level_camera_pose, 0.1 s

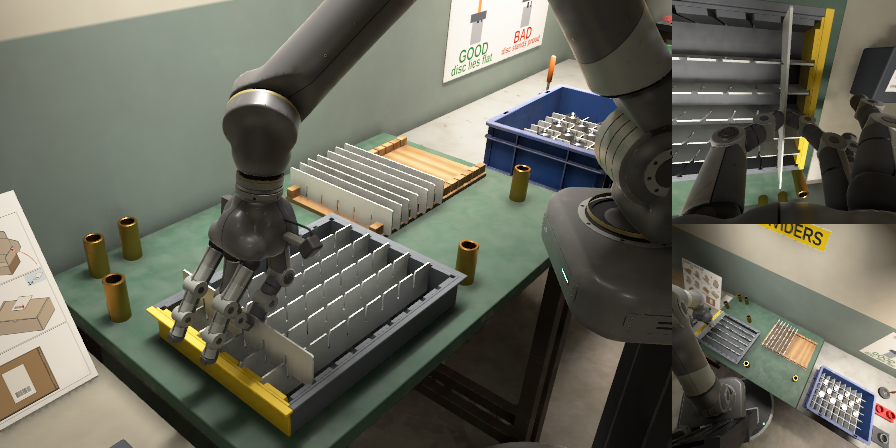R -104 549 690, -9 99 -11, -67 -14 -73, 0, tips 0 -11 175, 30 95 176, 0 8 177, -30 99 175. Base. Camera 1501, 1 51 86, 100 -2 0
R474637423491599489433486427000t500500500i500500500m500500500r500500500 B500500500

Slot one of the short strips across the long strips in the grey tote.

R474640423t500521489m500467480
